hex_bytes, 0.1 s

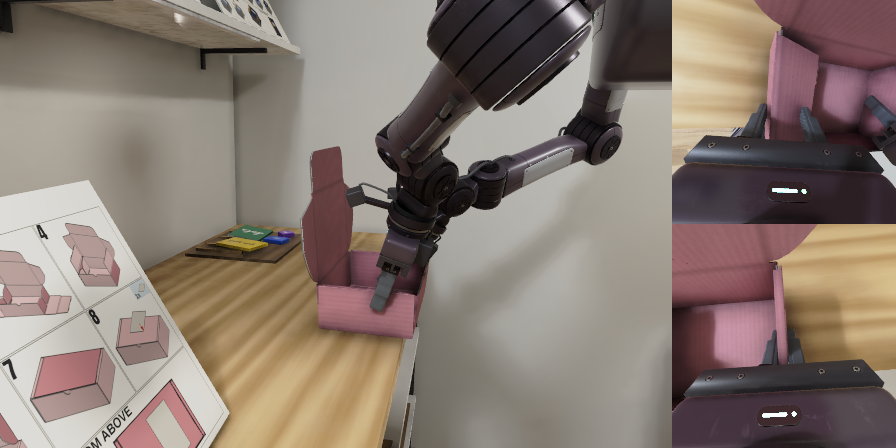R 103 311 992, -55 82 14, 24 0 97, 9. L 76 271 780, -25 93 28, 24 -22 95, 48. Base. Camera 1137, 0 20 98, 100 -2 0

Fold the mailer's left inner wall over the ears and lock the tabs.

800805803800800800FFF80E7E48698A8810831984800800800
